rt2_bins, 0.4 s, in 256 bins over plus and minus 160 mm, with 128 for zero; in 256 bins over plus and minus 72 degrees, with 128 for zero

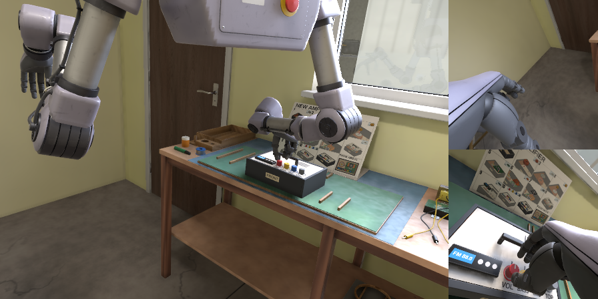R 254 -442 128, 1 -1 -100, -3 -100 1, 26, tips 15 26 124, 22 67 125, 5 67 125, -11 40 66, -27 38 59. L 440 320 353, 0 0 -100, -100 0 0, 96, tips 15 12 123, 26 -105 124, 5 -106 125, -16 -106 122, -40 -102 103. Base. Camera -558 410 536, 77 -55 -32, -56 -83 7

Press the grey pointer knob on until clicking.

0 85 92 142 111 128 143 187 128 128 128 128 128 128 128 128 128 128 128 128 128 128 128 128 128 128 128 128 128 0 128 128 128 128 128 128 128 128 128 128 128 128 128 128 128 128 128 128
